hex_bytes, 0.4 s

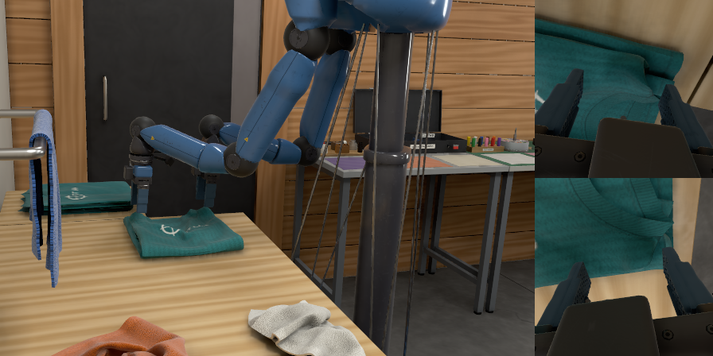R -171 505 1808, -7 100 -3, -39 0 92, 76. L -357 508 1728, -6 100 -2, -38 0 92, 80. Base. Camera 1384, 1 23 97, 100 -4 0

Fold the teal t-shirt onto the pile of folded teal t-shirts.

7EE7668378017428262777C87608407FD748805277800800800
